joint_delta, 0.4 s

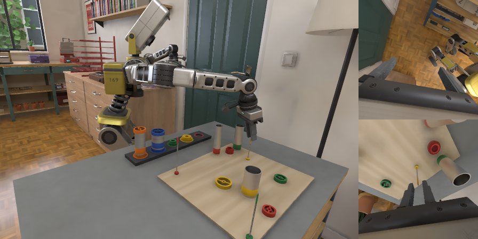R joints 103 67 -110 68 -81 69 -4, 527 -505 116, 27 2 -96, -7 100 0, 22. L joints 102 86 -74 133 -70 99 3, 299 295 227, 11 -13 -98, -74 -68 0, 110. Torso joints 312. Base. Camera 145 -1204 427, 12 94 -32, 99 -11 4

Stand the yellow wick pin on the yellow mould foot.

R482500498500502480500500 B500500500
